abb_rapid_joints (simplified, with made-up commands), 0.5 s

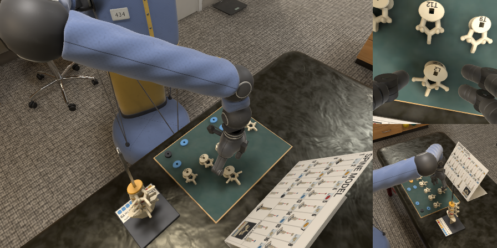R joints 111 6 -121 95 -59 18 61, 749 105 760, -1 2 -100, -46 89 2, 68, tips 0 -46 173, 15 45 175, -15 44 175. Torso joints 521. Base. Camera 1097 -186 1551, -56 23 -79, 41 91 -3
MoveAbsJ [110.6,6.3,-120.7,95.0,-59.1,18.1,60.7], v10, fine, tool0;
g_MoveTo 68.3;
Set_thumb [0.0,-46.3,173.4];
Set_index [15.2,44.7,174.9];
Set_middle [-15.2,44.3,175.2];
Set_torso [521.1];
Set_base [0.0,0.0,0.0];

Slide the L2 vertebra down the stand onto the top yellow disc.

MoveAbsJ [106.9,5.0,-122.4,93.2,-57.5,15.2,61.0], v150, fine, tool0;
g_MoveTo 68.2;
Set_thumb [0.0,-46.3,173.5];
Set_index [15.2,44.2,174.7];
Set_middle [-15.2,44.0,174.5];
Set_base [-0.1,-0.1,0.0];
